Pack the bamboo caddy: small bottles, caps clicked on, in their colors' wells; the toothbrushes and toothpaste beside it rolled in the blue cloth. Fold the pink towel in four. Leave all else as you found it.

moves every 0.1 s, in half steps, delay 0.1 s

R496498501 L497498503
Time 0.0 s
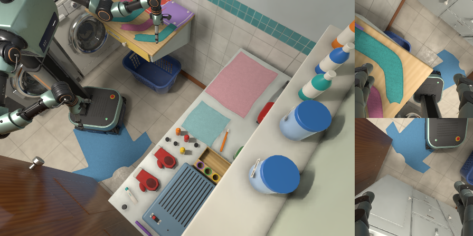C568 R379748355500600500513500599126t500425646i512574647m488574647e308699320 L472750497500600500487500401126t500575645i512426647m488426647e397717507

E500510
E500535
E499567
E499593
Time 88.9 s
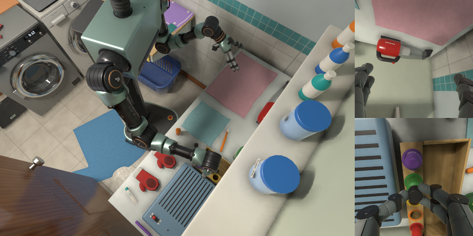C568 R542770284509600497564496577013t500484645i512515646m488515646e464723317 L583721425572564475533500594126t500575645i512426647m488426647e483734461

hold
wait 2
R498500501
R498502501
hold
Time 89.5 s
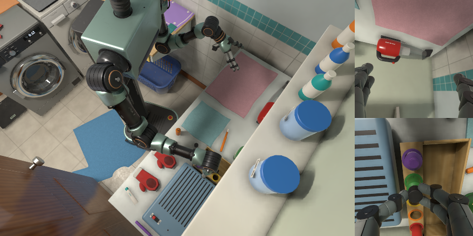C568 R541770284510600497564496577013t500484645i512515646m488515646e463723317 L583721425572564475533500594126t500575645i512426647m488426647e483734461

R496504501
R496506501
R498506501
R498508501
R498510501
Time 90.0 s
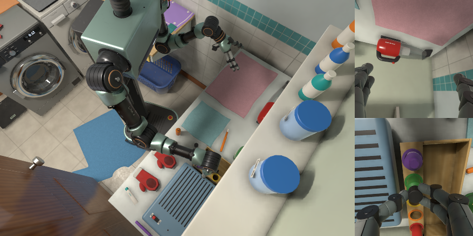C568 R541770284510599497564496577013t500485645i512515646m488515646e463723317 L582721425572564475533500594126t500575645i512426647m488426647e483734461

hold
R496510501
R496512501
hold
R496512501
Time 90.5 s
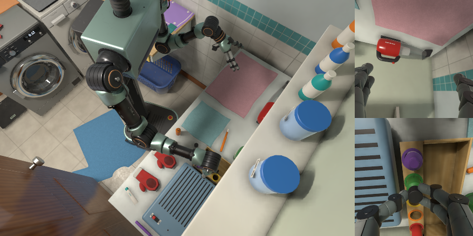C568 R542770284510599497564496577013t500484645i512515646m488515646e463723317 L582721425572564475533500594126t500575645i512426647m488426647e483734461

hold
hold
R496506501
R496500501
R496496501
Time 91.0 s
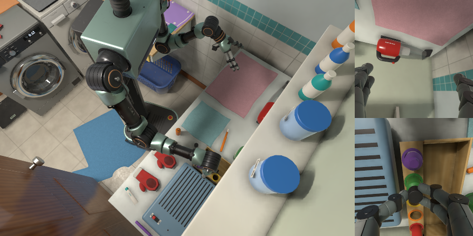C568 R542770284510599497564496577013t500484645i512515646m488515646e464723317 L582721425572564475533500594126t500575645i512426647m488426647e483734461

R496494501
R498494501
R499494503
hold
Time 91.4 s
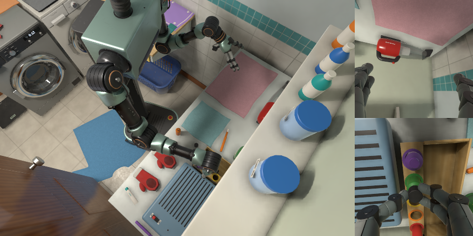C568 R541770284509600498564496577013t500484645i512515646m488515646e463723317 L583721424572564475533500594126t500575645i512426647m488426647e483734461

hold
R498500501
R498502501t500513495i500490497m500489496
Rt500505498i500497499m500496499
